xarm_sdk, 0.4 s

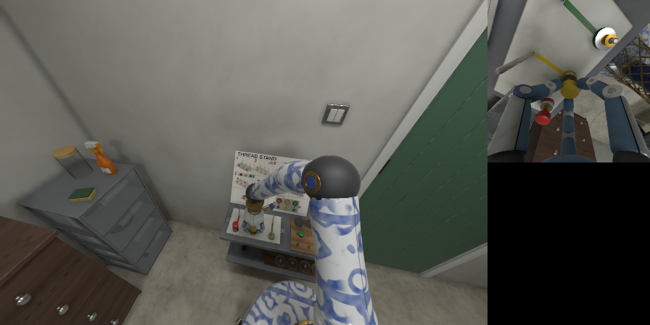R 401 251 60, -1 0 -100, -98 -21 1, 29, tips 0 -21 147, 20 12 147, -20 11 147. Base. Camera 21 176 785, 73 23 -65, 30 -95 0
arm.set_servo_cartesian([400.6, 250.7, 59.8, 179.6, 0.1, -77.7])
arm.set_gripper_position(173)
arm.move_thumb(0.0, -21.1, 146.8)
arm.move_index(20.5, 11.7, 147.2)
arm.move_middle(-19.8, 11.0, 147.2)
base.move(0.0, 0.0, 0.0)

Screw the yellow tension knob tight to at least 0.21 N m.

arm.set_servo_cartesian([400.2, 250.2, 59.6, 179.7, -0.4, -113.6])
arm.set_gripper_position(138)
arm.move_thumb(0.0, -20.1, 146.8)
arm.move_index(19.5, 11.7, 147.2)
arm.move_middle(-13.8, 8.0, 147.2)
base.move(0.0, 0.1, 0.0)
